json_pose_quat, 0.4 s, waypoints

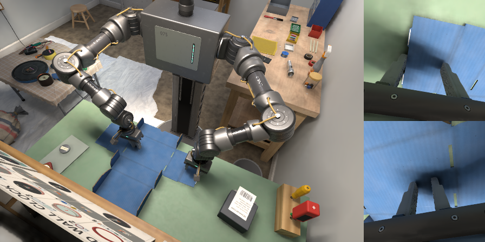R 467 -62 18, 1 20 -98, -3 -98 -21, 25. L 474 252 23, 0 -10 -99, -2 -99 10, 61. Base. Camera 879 312 922, -58 -20 -79, -39 92 5
{"right": {"position": [0.467, -0.062, 0.018], "rotation": [0.103, -0.995, 0.016, -0.003], "gripper": 0.025}, "left": {"position": [0.474, 0.252, 0.023], "rotation": [0.052, 0.999, -0.012, 0.000], "gripper": 0.061}, "base": [0.000, 0.000, 0.000]}

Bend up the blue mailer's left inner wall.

{"right": {"position": [0.466, -0.062, 0.009], "rotation": [0.107, -0.994, 0.017, -0.001], "gripper": 0.026}, "left": {"position": [0.476, 0.244, 0.056], "rotation": [0.169, 0.985, -0.015, -0.002], "gripper": 0.060}}
